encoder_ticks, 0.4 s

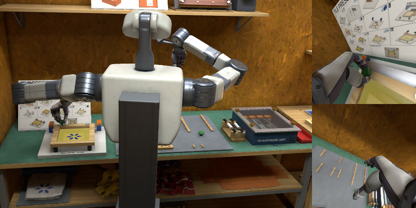R joints 91 33 -67 97 -119 95 -124, 611 -125 405, 0 0 -100, 100 0 0, 96, tips 15 -12 123, 21 106 124, 4 106 125, -13 107 122, -28 104 102. L joints 52 68 -71 96 37 -77 97, 534 496 101, 0 0 -100, -49 -87 0, 28, tips 15 -25 124, 23 -68 126, 6 -68 125, -9 -41 58, -21 -40 53. Torso joints 821. Base. Camera -1139 -90 869, 93 3 -36, 5 -100 4
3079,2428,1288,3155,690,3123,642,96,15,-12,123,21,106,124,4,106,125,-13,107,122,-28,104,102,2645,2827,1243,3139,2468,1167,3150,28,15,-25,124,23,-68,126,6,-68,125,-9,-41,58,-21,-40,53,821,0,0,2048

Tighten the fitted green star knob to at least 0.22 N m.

3080,2428,1288,3154,691,3124,641,96,15,-12,123,21,106,124,4,106,125,-13,107,122,-28,104,102,2627,2945,1217,3136,2635,1584,2604,14,17,-49,117,22,-56,122,6,-57,121,-10,-42,56,-21,-41,51,821,0,0,2048
